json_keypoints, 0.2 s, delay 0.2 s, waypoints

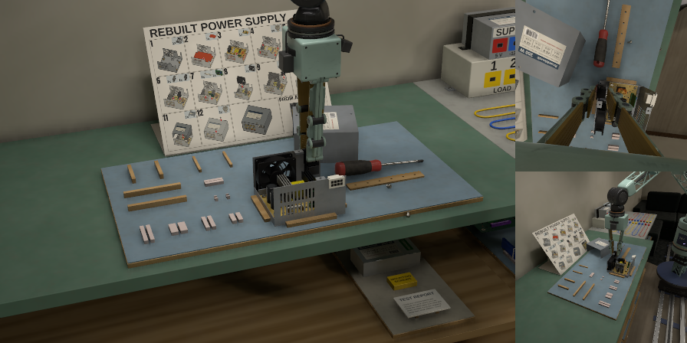R 1028 -30 104, 0 0 -100, -48 88 0, 30. Base. Camera 802 1435 816, 20 -86 -46, -98 -21 -3
{"arm": {"points": [1027.4, -30.7, 224.5, 1039.7, -52.2, 104.5, 1015.8, -8.7, 104.5]}, "base": [0.0, 0.0, 0.000]}

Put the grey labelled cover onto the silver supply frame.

{"arm": {"points": [1028.1, -32.6, 249.0, 1039.9, -53.7, 128.9, 1015.7, -10.3, 129.2]}}
